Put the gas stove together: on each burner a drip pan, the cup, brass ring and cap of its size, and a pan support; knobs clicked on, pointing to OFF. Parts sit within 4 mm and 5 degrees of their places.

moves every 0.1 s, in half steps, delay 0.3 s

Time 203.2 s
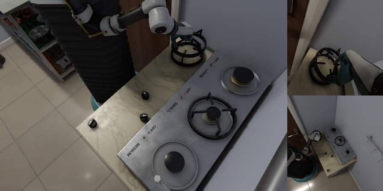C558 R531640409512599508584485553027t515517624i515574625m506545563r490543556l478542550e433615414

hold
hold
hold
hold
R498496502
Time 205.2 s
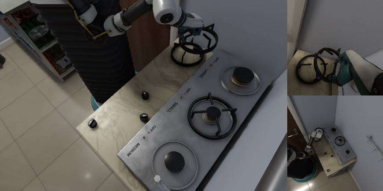C558 R539624397514599507589485543027t515517624i516574625m506545563r490543556l478542550e442611403

R538488451500518498500
R536490453500516498500
R538492453500516498500
R538492451500516498500
R538492453498516498500
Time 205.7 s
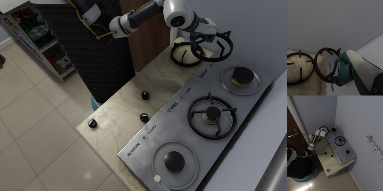C558 R549623383514599505595485529027t515517624i516574625m506545563r490543556l478542550e450605396

R538492451498516498500
R538494453500514498500
R538494451500514498500
R538494453500514498500
R538494455498514498500
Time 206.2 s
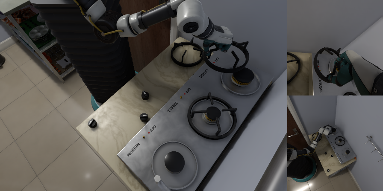C558 R560623370514599503598485516027t515517624i516574625m506545563r490543556l478542550e459598392

R535496459498512498500
R531502465498510496500
R523514473500508496500
R513524484
R506530494500502498500
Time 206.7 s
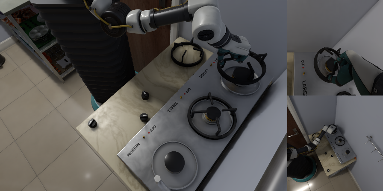C558 R570624358514599501599485505027t515517624i516574625m506545563r490543556l478542550e468589389

R502532500
R500526502
R498516502
R496504504
R496498504498500498500
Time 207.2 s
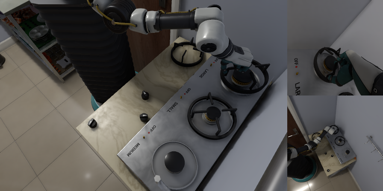C558 R573633355515599501599485503027t515517624i516574625m506545563r490543556l478542550e471586389

hold
hold
hold
hold
hold
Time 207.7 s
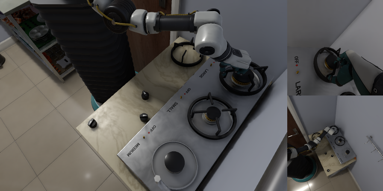C558 R572634355515599500599485503027t515517624i516574625m506545563r490543556l478542550e470587389

hold
hold
hold
R498492504500500500500
R498494504500500502500
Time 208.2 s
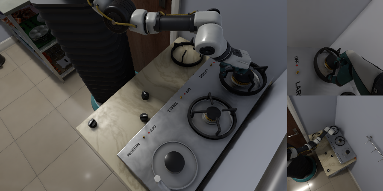C558 R572634355515599500599485503027t515517624i516574625m506545563r490543556l478542550e470587389

R498496504500500502500
R498498504
R498498504
R498500502
R498502502
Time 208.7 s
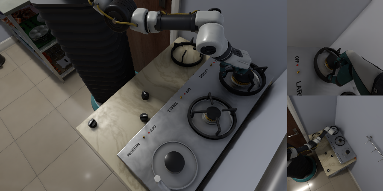C558 R572635355513599500599487503027t515517624i516574625m506545563r490543556l478542550e471586390

R498502502
R498500504
R496498504
hold
R496496502
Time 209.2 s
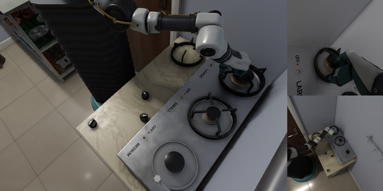C558 R573637355513599500599487503027t515517624i516574625m506545563r490543556l478542550e472585390

hold
hold
hold
hold
hold
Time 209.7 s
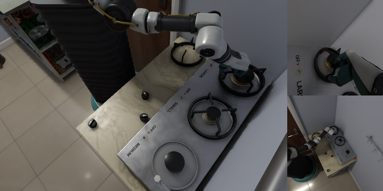C558 R573637355513599500599487503027t515517624i515574625m506545563r490543556l478542550e472585390

R498494502t502520496i502481496
R498494502500500502500t501508499i501492499
Rt500499500i500501500
Rt500497500i500503500
R498494504t500496500i500504500
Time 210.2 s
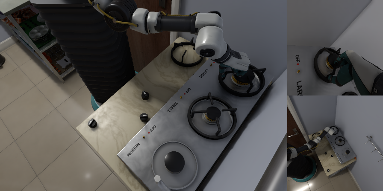C558 R572637355513599500599487503028t515517624i516575626m506545563r490543556l478542550e472585390

R498488504t500493500i500509500m500499505r500499502l500499501
R498470504i500507500m500499506r500498506l501498505
R494452506498498500500t500497500m500500506r500499504l500498504
R479458525498488500500m500500506r500497504l501499506
R462478547500476500500t500501500m500499505r500498504
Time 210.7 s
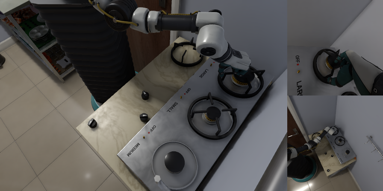C558 R573634355512599500599488503040t515509624i516584626m506544567r490542558l478541552e472585390

R443498572500462500500m500499504l501500504
R431506589500452500500l500500502
R424516599502446500500r500500502
R424524599502444500500
R425536597502442500500r500501501
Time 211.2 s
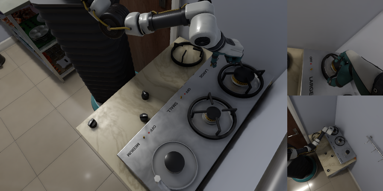C558 R562630369512599502595488527040t515509624i516585626m506543574r490539564l479539559e461596391

R429544593502440500500r500501501
R433552588502438500500
R439556586502440500500
R451548576502448500500
R466534559502462502500
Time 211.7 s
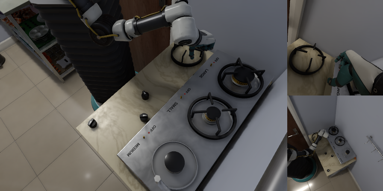C558 R543640393510599508570487571040t515509624i516585626m506543574r490540566l478539559e450605395

R481516535502478502500
hold
R498496502
hold
hold
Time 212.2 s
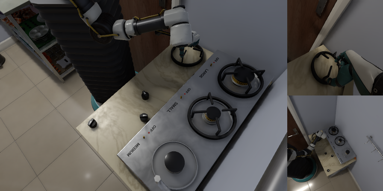C558 R536648405507599512546486587040t515509624i516585626m506543574r490540566l478539559e449607401

hold
hold
R498498502
hold
hold
R500498502
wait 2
R500512500
R500526500502500498500
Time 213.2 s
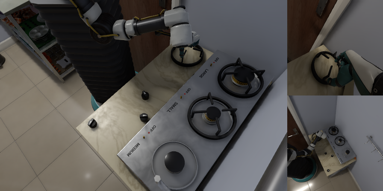C558 R536649405506599512547486587040t515509624i516585626m506543574r490540566l478539559e449607401

R500532502
R498530502
R498520502
R498510502
R498504502
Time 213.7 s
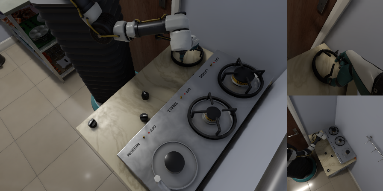C558 R536655405507599513546485587040t515509624i516585626m506543574r490540566l478539559e449607401

hold
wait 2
Rt500504500i500496500
hold
Rt500504500i500496500
Rt499504500i499495500
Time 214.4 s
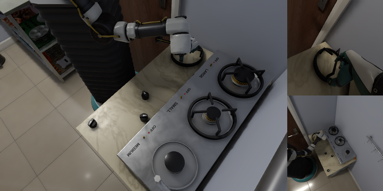C558 R536657405507599513546485587039t515510624i516584626m506543574r490540566l478539559e449607401

Ri499495500
Rt500503500i500495500
R498496502t500504500i500499500
hold
Rt501507499i501491499m500500499r500500499
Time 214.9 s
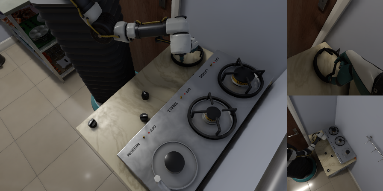C558 R536657405507599513546485587030t515516625i515578626m506543574r490540566l478539559e449607401

Rt501516497i502481496m500500497r500500497l501500498
Rt502524495i503473493
Ri503475494m500500497r500500497l501500497
Rt502525494i503474493m500500497r500500497
Rm500500497r500500497l500500498
Rm500500497r500500497l500500498
hold
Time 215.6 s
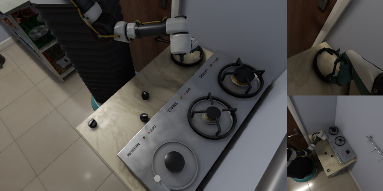C558 R536657405507599513547485587027t515517624i516575625m506544570r490540562l479539556e449607401

Rm500500497r500501497l500501498
hold
Rm500500497l500501498
Rm500501498r499501498l500501498
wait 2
Rm500501499r500502499
hold
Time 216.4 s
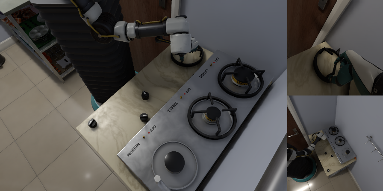C558 R536657405507599513547485587027t515517624i515575625m506545563r490542556l478541551e449607401

R498492502
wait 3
R498492502
R498488502
R498482502
R498476502
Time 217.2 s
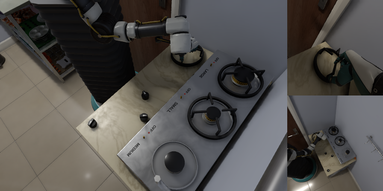C558 R536657405507599513546485587028t515517624i515575625m506545563r490543556l478541551e449607401

R498474502
R498472502
R498480502
hold
hold
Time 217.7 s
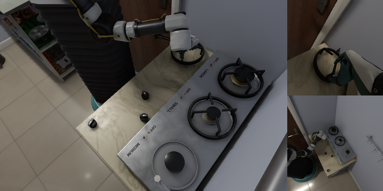C558 R536653405507599513546485587028t515517624i515575625m506545563r490543556l478541551e449607401

hold
hold
hold
hold
hold
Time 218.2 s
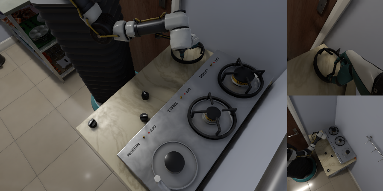C558 R536652405507599513547485587028t515517624i515575625m506545563r490543556l478541551e449607401

R498486502
R498476498502502500500
R496464494502506500500
R494456490502512498500
R492450486502520498500
R489448480502528500500
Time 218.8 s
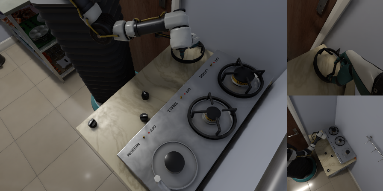C558 R536649404507599513547485587028t515517624i515575625m506545563r490543556l478541551e448607400

R487452478502532500500
R487458478500534500500
R489464476500534500500
R489466472500534498500
R487466468502534498500
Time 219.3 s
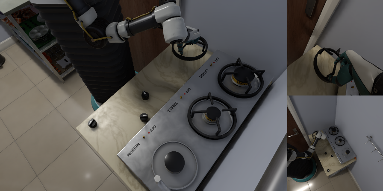C558 R534638399510599512565485574028t515517624i515575625m506545563r490543556l478541551e440610396

R487464466502534498500
R486464458500534500500
R484464455500534500500
R484466451500536500500
R484468449500534498500
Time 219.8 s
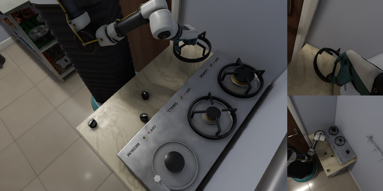C558 R531630390513599508585485551028t515517624i515575625m506545563r490543556l478541551e432611391

R484470445500534498500
R484470441500534498500
R484474437500534500500
R484476437500534500500
R484482437500534498500
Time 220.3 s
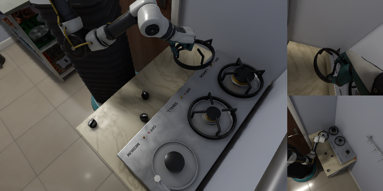C558 R527623376514599504596485522028t515517624i515575625m506545563r490543556l478541551e424608381

R484484437498536498500
R484486437498534498500
R484486437500534498500
R484488435500534500500
R484490437500534500500t504525495i503476494
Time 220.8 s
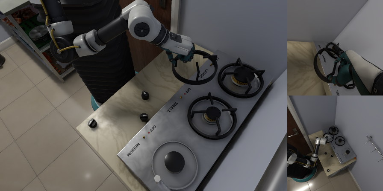C558 R523620358514599499599486491028t515517624i515575625m506545563r490543556l478541551e418603370

R484490437498536498500
R484492437498534498500
R484492435498534500500
R486492434498534500500
R486492436498534498500t501525494
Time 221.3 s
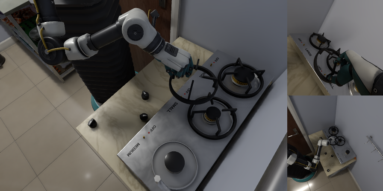C558 R519618341514599495591486461028t516517624i516575625m506545563r490543556l478541551e414597363

R486494436498536498500
R484494435498536500500
R486494436498534500500
R486492434498534500500
R486492436498534498500
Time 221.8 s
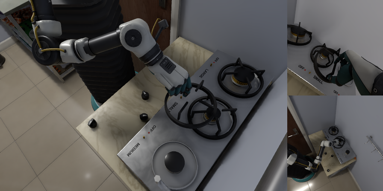C558 R515618323511599492575486435028t516517624i516575625m506545563r490543556l478541551e415594359

R486492438498534498500
R488494440498534500500
R490496446498534500500
R494500456498534500500
R495502464498536500500
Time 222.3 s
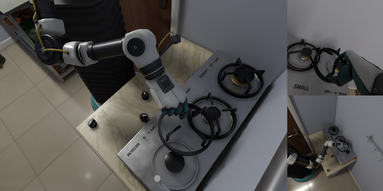C558 R511618305508599489552486415028t516517624i516575625m506545563r490543556l478541551e421592358

R497504468498536500500
R497510470498534500500
R497516474498532500500
R495524478496528500500
R497532484496522500500
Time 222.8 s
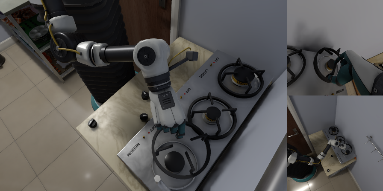C558 R510620294503599488523487403028t516517624i516575625m506545563r490543556l478541551e434593362

R498538492498514500500
R498536498
R498528502
R498518504
hold
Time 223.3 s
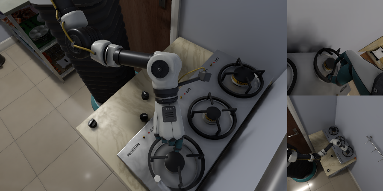C558 R510630289500599487503487401028t516517624i516575625m506545563r490543556l478541551e442593366

R498496502496500500500
hold
hold
R498492504
hold
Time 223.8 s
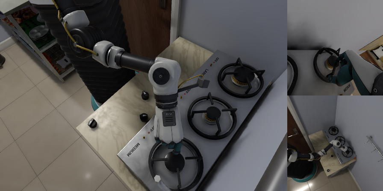C558 R510634288500599486503486401028t516517624i516575625m506545563r490543556l478541551e442594367

R496494502498502500500
R496496502500502500500
R496498502
R496498502
R496500502
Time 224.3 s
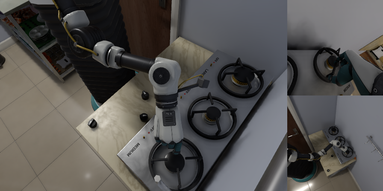C558 R510634288500599486503486401028t516517624i516575625m506545563r490543556l478541551e442593367

R498502504
R498504504
R498502504
R498502502
R498500502
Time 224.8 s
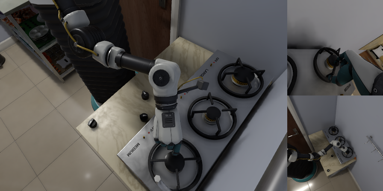C558 R509636288500599487503487401028t516517624i516575625m506545563r490543556l478541551e443594368

R498492504
R498492502
hold
hold
hold
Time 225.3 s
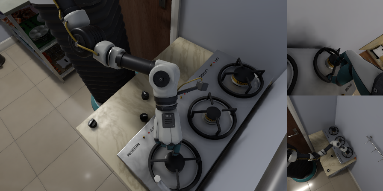C558 R509637289500599487503487401028t516517624i516575625m506545563r490543556l478541551e443594368

hold
R498494502500500500500t501518497i501483497
Rt500505499i500495499
R498492502t500499500i500501500
Rt500497500i500503500
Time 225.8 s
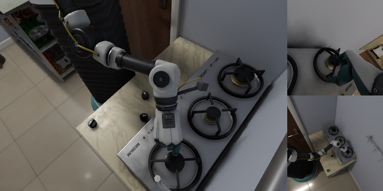C558 R509637288500599487503487401028t516517624i516575625m506545563r490543556l478541551e443594368

Rt500495500i500504500m500500501
R498490504t500494500i500507500m500499505r500499502l500499504
R498472504t500496500i500505500m500499506r500498506l500499503
R496456502t500499500m500500506r500499504l501498506
R498462502m500500506r500499506l501499504
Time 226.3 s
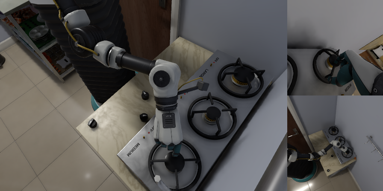C558 R509636288500599487503487401035t515512624i515579626m506545563r490543556l478541551e443593368

R498480502m500499505r500499505l500500503
Rr500498503l500500502
R498494502r500500502
Rm500500501r500500501
Rl501500501
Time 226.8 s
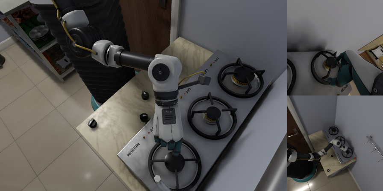C558 R509630288500599487503487401039t515510624i515583626m506544573r490540564l478540558e442593366

hold
hold
R498496504
hold
R498496504
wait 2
Ri500501500m500500501
Rt500495501i501507501m499501512
Rt500487500i504515500m498511532
Rt500482499i506518499m499539546
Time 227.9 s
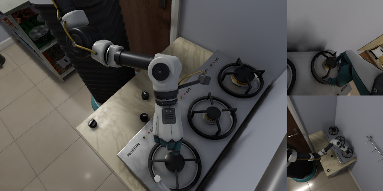C558 R509630288500599487503487401038t515510624i515583626m506543574r490540566l479539560e442593366

Rt500484498i507515498m501559536
Rt500490498m502549516
Rm502527502
hold
hold
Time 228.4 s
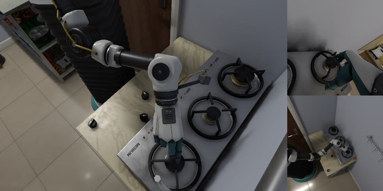C558 R509630288500599487503487401096t515489623i523605624m506598626r490540566l479539560e442593366

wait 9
R496494508500488498500t500510502i500494501m500494500
R495492514500472498500t500517502i500487501m500488500
R489492518502454500500t500516501m500489500
R485492521502442500500t500511500i500494499m500489500
R483494525502434500500t500509500i500493499m500488500
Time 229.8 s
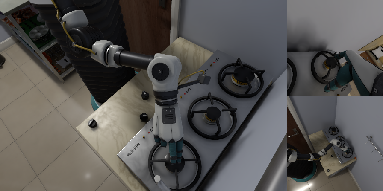C558 R509629289501599487508487401093t515493624i524600626m507603626r490540566l479539560e437594365

R481494527502432500500i500490500m500488500
R479496527502432500500t500504500i500501500m500500499
R477498527502432500500t500512499i500499500m500498499r500500499l500500499
R475502527502432502500t500501500i500498500m500497500r500500501l500499500
R473502525502434502500t500508499i500491499m500491499r500500498l500500498
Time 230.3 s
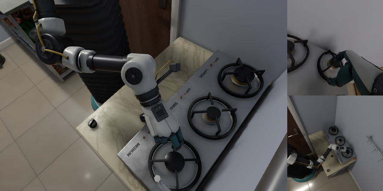C558 R505629295507599490558488419058t515511625i524585626m506583626r490540566l479539560e412587353

R473504521502440502500t500495500i500496500m500498500r500500501l500500501
R473504519502444502500l500500501
R471504519502448502500r500500501
R471504517502454500500
R473506515502456502500
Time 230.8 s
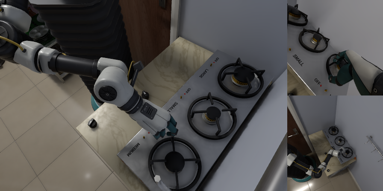C558 R499631301509600496593490464049t515516624i524581625m507580625r490540566l479539559e399564341

R471506517500456502500
R469508521500452502500
R463510521500450502500
R459512525502446502500
R449516526500438502500
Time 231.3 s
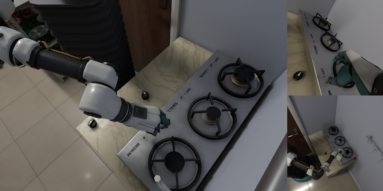C558 R492633304508600500600492505054t515512624i524582626m507581625r490540566l479539560e401551337

R441520526500434502500
R435524528498432504500
R429526529498432504500
R425528527498432504500
R419528527498432504500
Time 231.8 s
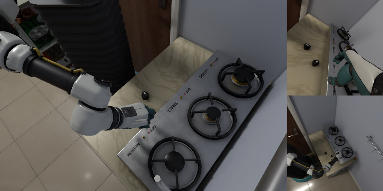C558 R479638310506600504583493555054t515512624i524582626m507581625r490540566l479539560e402558338

R413530527496432504500
R407530527496432502500
R403532528496432502500
R397532526496432502500
R395532526496434502500
